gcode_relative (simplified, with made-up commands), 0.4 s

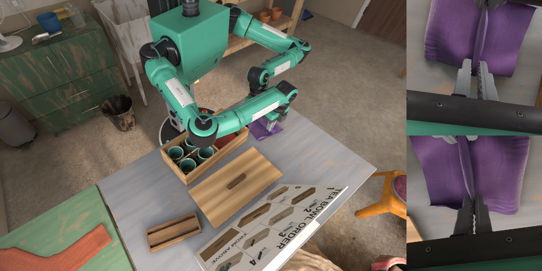R 562 -17 38, -2 -7 -100, 19 98 -7, 4. L 476 2 38, 24 -9 -97, -22 -97 3, 10. Base. Camera 772 -667 800, -43 42 -80, 73 69 -3

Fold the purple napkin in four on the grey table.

T1 G91 G1 X-2.7 Y-12.2 Z1.9 A0.0 B0.0 C0.0 S0.0
T2 G91 G1 X-1.5 Y-10.7 Z1.8 A0.0 B0.0 C0.0 S5.2
